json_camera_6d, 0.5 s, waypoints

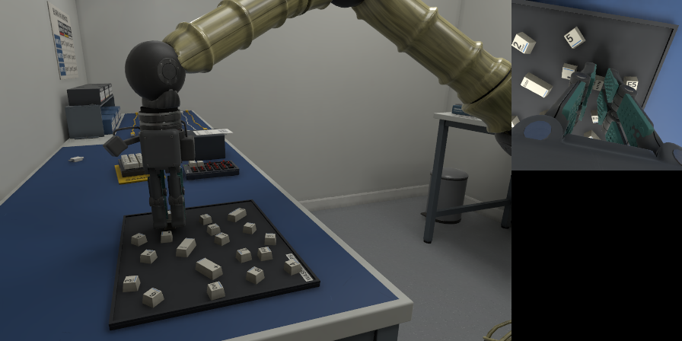R -145 73 585, 2 96 29, -14 -28 95, 15. Camera 1129, -1 -96 -28
{"arm": {"position": [-0.145, 0.073, 0.585], "rotation": [-0.990, 0.057, -0.131, -0.142, -0.281, 0.949], "gripper": 0.015}}

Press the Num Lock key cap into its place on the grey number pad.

{"arm": {"position": [-0.145, 0.014, 0.636], "rotation": [-0.877, 0.150, -0.456, -0.480, -0.246, 0.842], "gripper": 0.000}}
